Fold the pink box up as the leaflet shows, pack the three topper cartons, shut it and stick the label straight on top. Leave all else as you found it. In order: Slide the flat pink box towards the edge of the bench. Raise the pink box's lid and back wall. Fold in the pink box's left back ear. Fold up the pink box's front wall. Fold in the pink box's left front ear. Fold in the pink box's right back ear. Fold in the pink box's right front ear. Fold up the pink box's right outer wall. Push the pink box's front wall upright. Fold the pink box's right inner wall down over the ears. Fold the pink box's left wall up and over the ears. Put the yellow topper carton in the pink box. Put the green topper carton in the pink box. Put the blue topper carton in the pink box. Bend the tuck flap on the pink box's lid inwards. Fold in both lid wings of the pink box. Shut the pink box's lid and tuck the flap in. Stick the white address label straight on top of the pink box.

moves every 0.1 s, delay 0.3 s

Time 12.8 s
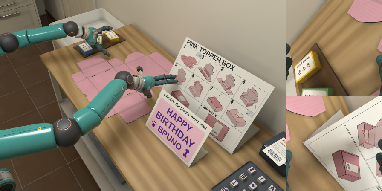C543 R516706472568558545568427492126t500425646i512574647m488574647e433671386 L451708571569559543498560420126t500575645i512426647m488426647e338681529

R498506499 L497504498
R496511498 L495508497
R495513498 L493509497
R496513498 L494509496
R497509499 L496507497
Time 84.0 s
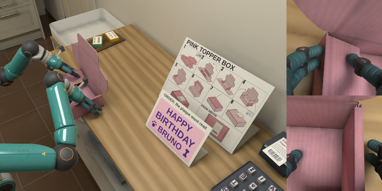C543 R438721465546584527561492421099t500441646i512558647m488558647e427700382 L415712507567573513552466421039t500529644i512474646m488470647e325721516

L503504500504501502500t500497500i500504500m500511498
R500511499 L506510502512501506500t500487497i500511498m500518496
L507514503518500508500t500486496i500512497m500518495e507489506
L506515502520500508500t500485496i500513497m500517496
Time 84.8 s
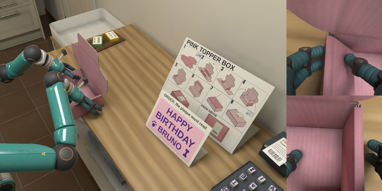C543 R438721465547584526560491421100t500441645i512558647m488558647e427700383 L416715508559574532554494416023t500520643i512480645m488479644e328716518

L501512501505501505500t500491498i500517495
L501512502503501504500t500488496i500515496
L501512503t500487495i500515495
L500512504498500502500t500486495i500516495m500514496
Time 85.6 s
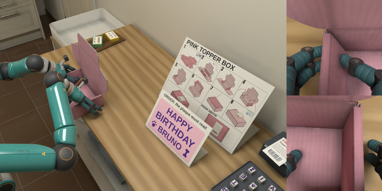C543 R438721465547584526560492420100t500440645i512558647m488558647e427700383 L415717509555570545554512416016t500516642i512482645m488484645e330715518

L499507505490500495500t500480491i500517494m500517494
L500507504494500498500
Lt500478490i500514495
hold
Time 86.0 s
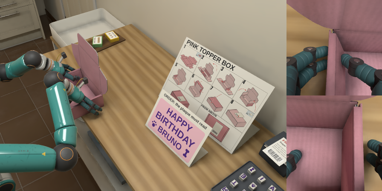C543 R438721465547584527560492420100t500441645i512558647m488558647e427700383 L415717510561571535554495416014t500517643i512486644m488486644e325718519

hold
L501509502506500504500
L502512500514500507500
L503514499517499509500
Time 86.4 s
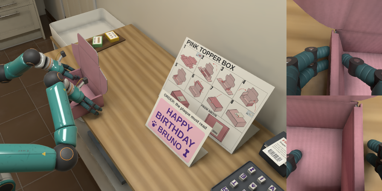C543 R438721465547584527560492421100t500441645i512558647m488558647e427700383 L415717510563571531553490416014t500518643i512487644m488486644e324719519

L503516499516499509500t500479491i500516493
R500511500 L502516500510500507500
L502516502503500504500
L501514503496500501500e494503502
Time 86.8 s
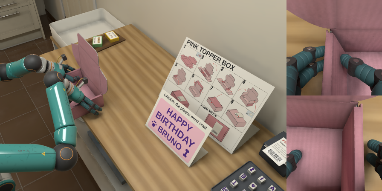C543 R438721465547584526560491420100t500441645i512558647m488558647e427700383 L415717509558568545554510416014t500516642i512484646m488486645e327716519

Rt500499500 L500513505491501499500
L500511505489501499500
L499510506488501498500
L500509506488500498500
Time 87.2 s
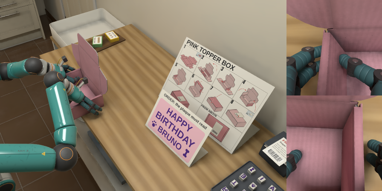C543 R438721465547584526560491420100t500441645i512558647m488558647e427700383 L415717509558567545554510416014t500515642i512483646m488485645e328716519

L500508506489500498500
L500508505493500499500
Rt500499501
hold
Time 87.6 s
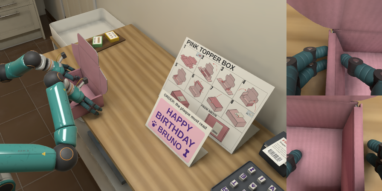C543 R438721465547584527560492421100t500441645i512558647m488558647e427700383 L415717510562571534553494416014t500517643i512486645m488486645e325718519

hold
L502510502506499504500
L502512500513499506500t500479489i500514494
Rt500499500 L503514500516500508500
L503516500515500508500t500480490i500517493m500517493e508493500
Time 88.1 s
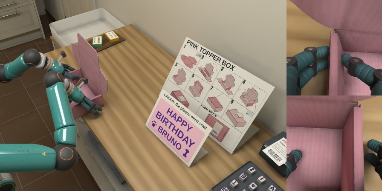C543 R438721465547584527560492421100t500441646i512558647m488558647e427700383 L415717510562571533553493416014t500517643i512486644m488486645e325718519

L502516501509500506500
hold
L500514503496500502500
L500512504491500500500
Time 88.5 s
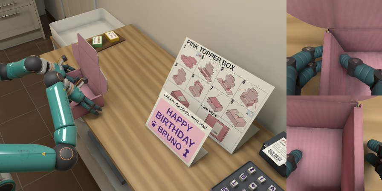C543 R438721465547584526560491421100t500441646i512558647m488558647e427700383 L415717509557567547553513417014t500515642i512482646m488485645e328715519

L500511505489501498500
L499510505489501498500
L499509506488501498500
L500508505489500498500
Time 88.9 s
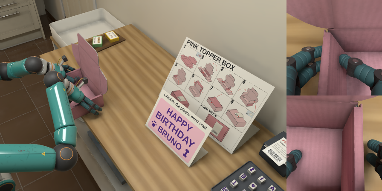C543 R438721465547584527560491421100t500441646i512558647m488558647e427700383 L415717509558568546554510417014t500515641i512483646m488485645e328716518

L500507505493500499500
Li500514495m500516494
hold
hold
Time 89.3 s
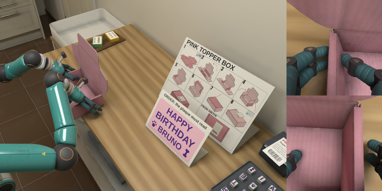C543 R438721465547584527560492421100t500441646i512558647m488558647e427700383 L415717510562571534553494416014t500517643i512486645m488486645e325718518

L500504503496499499500
L500501503492499496500e493504501
L501498502491500495500
L501495501492500495500t500478490m500517494
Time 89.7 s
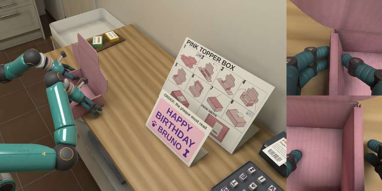C543 R438721465547584527560491421100t500441646i512558647m488558647e427700383 L415717510562571532553492416014t500517643i512487644m488486644e324719518

Rt500499500 L501495501495500496500
Rt500499500 L501496500t500480490i500513495m500519493
L501497499499500499500i500513495m500520492
hold
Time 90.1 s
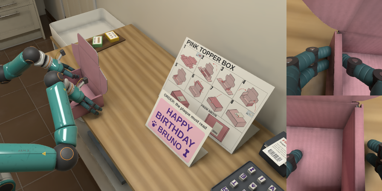C543 R438721465547584527561492421099t500441646i512558647m488558647e427700383 L415716510565571525553481417009t500514642i512489644m488487645e322720519

Lt500482491i500514495
hold
L501499499501500500500t500484492i500511495m500517493
L501504500511500504500t500487493i500509496m500515494
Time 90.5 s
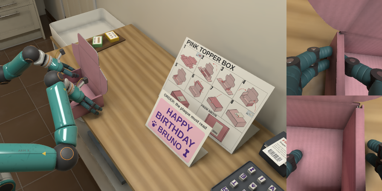C543 R438721465547584527561492421099t500441645i512558647m488558647e427700383 L415716511566571524553479418005t500511642i512491645m488487645e321721519

L501510500521500509500t500489495i500507497
Rt500498501 L501512500523500509500t500491495i500506497m500512495
L500513500519500506500t500492496m500510496
L500515500514500503500t500493497i500507498m500508498e499498503
L500517501510501501500t500494498m500507499
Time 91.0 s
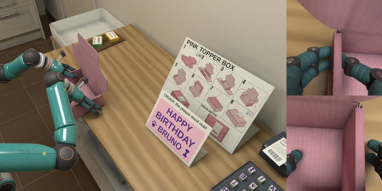C543 R438721465547584526560491421099t500441645i512558647m488558647e427700383 L415716511563569535553495416004t500511642i512490645m488489645e324719519

L500517501505501499500m500506498
L499515502500500498500t500495498m500506498
L499515502t500494498i500510497m500507498
Rt500499500 L500517502
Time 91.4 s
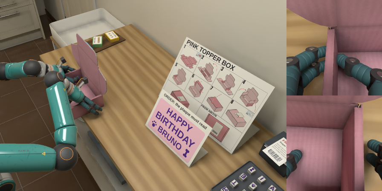C543 R438721465547584527560492421100t500441646i512558647m488558647e427700383 L415719510562560551553516417005t500510642i512487646m488490645e324717520

hold
hold
Lt500495498
Rt500499500
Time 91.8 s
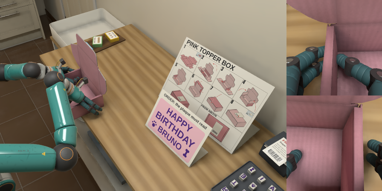C543 R438721465547584527560492421100t500441646i512558647m488558647e427700383 L415719510562560550554514417005t500510642i512487646m488490645e324718520

R500509500
R503501504 L499513502
R507492510495500499500 L499510502
R517491516 L500508502
R523495518t500501500 L500506503
